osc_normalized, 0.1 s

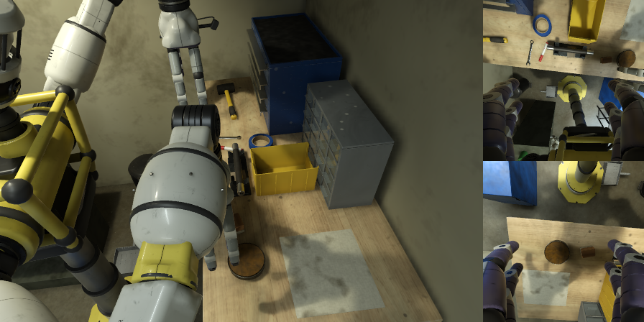R 548 -221 199, 0 0 -100, 0 100 0, 202, tips 29 -117 235, 29 116 235, -29 116 235, -29 -116 235. L 543 177 418, 0 0 -100, 0 -100 0, 202, tips 29 117 235, 29 -117 235, -29 -117 235, -29 117 235. Camera 562 -723 883, 10 73 -68, 98 -20 -6

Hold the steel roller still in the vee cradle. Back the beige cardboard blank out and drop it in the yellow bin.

[-0.001, 0.001, 0.000, 0.001, 0.000, 0.001, -1.00, 0.000, 0.006, 0.000, 0.000, -0.006, 0.000, 0.000, -0.006, 0.000, 0.000, 0.006, 0.000, -0.001, 0.000, 0.000, 0.000, 0.000, -0.001, -1.00, 0.000, -0.006, 0.000, 0.000, 0.006, 0.000, 0.000, 0.006, 0.000, 0.000, -0.006, 0.000]
